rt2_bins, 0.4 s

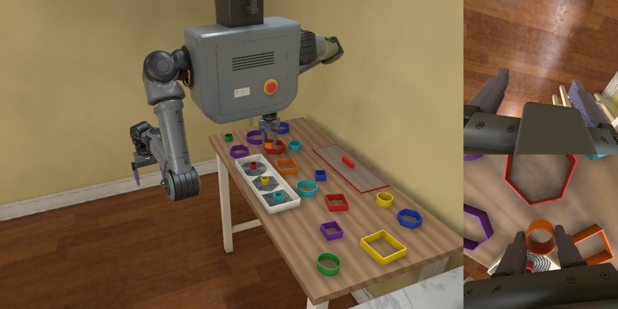R 310 -271 950, 0 0 -100, -60 -80 0, 43. L 231 316 971, 0 0 -100, 0 -100 0, 94. Base. Camera -988 434 1753, 80 -31 -51, -39 -92 -5

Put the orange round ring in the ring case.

0 94 195 118 128 128 128 146 128 128 128 128 128 128 0 128 128 128
